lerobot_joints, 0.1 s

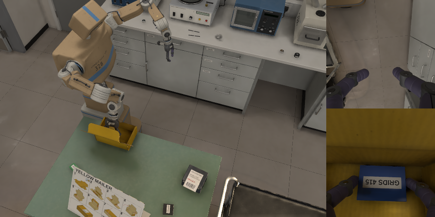R joints 108 22 -144 120 -72 -8 1, 306 -397 878, 1 -51 -86, -100 -1 0, 76, tips 0 -44 146, 0 48 146. L joints 120 36 -124 94 -69 12 54, 467 330 1002, 17 5 -98, 2 100 6, 39, tips 0 28 146, 0 -27 146. Torso joints 523. Base. Camera 953 -1229 2506, -20 58 -79, 94 34 1
{"right_j1.pos": 107.6, "right_j2.pos": 21.8, "right_j3.pos": -143.8, "right_j4.pos": 120.2, "right_j5.pos": -71.7, "right_j6.pos": -8.1, "right_j7.pos": 0.8, "right_grip.pos": 60, "right_thumb_x.pos": 0.0, "right_thumb_y.pos": -43.8, "right_thumb_z.pos": 145.6, "right_index_x.pos": 0.0, "right_index_y.pos": 48.4, "right_index_z.pos": 145.7, "left_j1.pos": 120.0, "left_j2.pos": 35.9, "left_j3.pos": -123.7, "left_j4.pos": 94.0, "left_j5.pos": -69.3, "left_j6.pos": 12.1, "left_j7.pos": 53.9, "left_grip.pos": 31, "left_thumb_x.pos": 0.0, "left_thumb_y.pos": 28.3, "left_thumb_z.pos": 146.4, "left_index_x.pos": 0.0, "left_index_y.pos": -27.2, "left_index_z.pos": 146.0, "t1.pos": 523.1, "forward.pos": 0.0, "left.pos": 0.0, "turn_left.pos": 0.0}

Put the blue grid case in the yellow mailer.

{"right_j1.pos": 107.4, "right_j2.pos": 21.9, "right_j3.pos": -143.9, "right_j4.pos": 120.1, "right_j5.pos": -71.4, "right_j6.pos": -8.4, "right_j7.pos": 0.8, "right_grip.pos": 77, "right_thumb_x.pos": 0.0, "right_thumb_y.pos": -57.3, "right_thumb_z.pos": 145.6, "right_index_x.pos": 0.0, "right_index_y.pos": 58.9, "right_index_z.pos": 146.7, "left_j1.pos": 120.1, "left_j2.pos": 35.9, "left_j3.pos": -123.6, "left_j4.pos": 94.1, "left_j5.pos": -69.3, "left_j6.pos": 12.1, "left_j7.pos": 54.0, "left_grip.pos": 31, "left_thumb_x.pos": 0.0, "left_thumb_y.pos": 28.3, "left_thumb_z.pos": 146.5, "left_index_x.pos": 0.0, "left_index_y.pos": -28.4, "left_index_z.pos": 146.1, "t1.pos": 523.0, "forward.pos": 0.0, "left.pos": 0.0, "turn_left.pos": 0.0}
